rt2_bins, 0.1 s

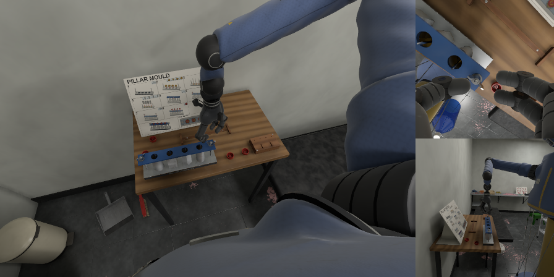R 565 -229 163, 1 0 -100, 47 -88 1, 34, tips 0 -32 158, 15 25 160, -15 25 160. Head -22 53. Camera 125 -35 782, 55 -22 -81, -38 -92 0

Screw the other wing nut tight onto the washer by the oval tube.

0 127 128 130 128 128 100 213 128 129 128 128 128 128 128 128 128 128 128
